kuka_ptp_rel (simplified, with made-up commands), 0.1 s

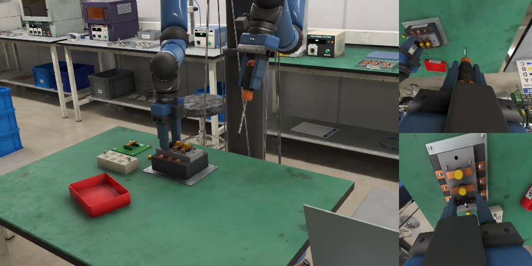R joints -12 23 71 0 -94 -56, 563 -113 85, 0 -1 -100, 93 -38 0, 43. L joints -6 23 103 9 -105 150, 603 127 272, 32 -19 -93, 63 77 6, 31. Torso joints 830. Base. Camera 1668 281 560, -90 -25 -36, -25 97 -5

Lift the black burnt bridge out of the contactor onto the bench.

R: PTP_REL {A1 0.15, A2 -0.20, A3 1.60, A4 0.00, A5 -1.40, A6 -0.15}
R: GRIP(31.9)
L: GRIP(0.3)
